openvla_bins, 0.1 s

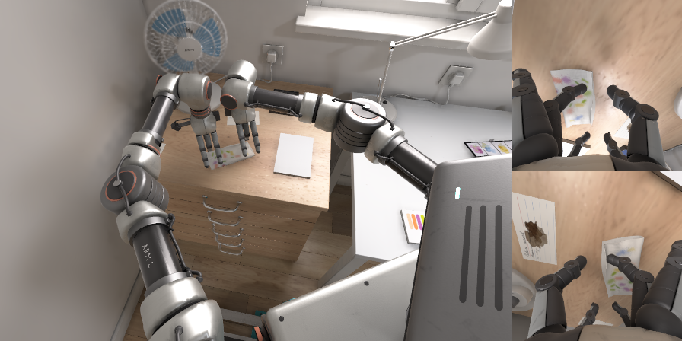R -45 -139 939, -2 52 85, 30 82 -49, 30, tips 0 -25 145, 23 103 129, 0 23 147, -23 102 129. L -167 -98 911, -2 53 85, -30 -81 50, 30, tips 0 25 145, 23 -96 135, 0 -23 146, -23 -95 135. Base. Camera 754, 1 -56 -83

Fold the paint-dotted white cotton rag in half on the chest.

131 128 112 128 128 128 61 128 128 128 128 128 128 128 128 128 128 128 128 131 128 112 128 128 128 61 128 128 128 128 127 127 128 128 128 128 128 128 128 128 128
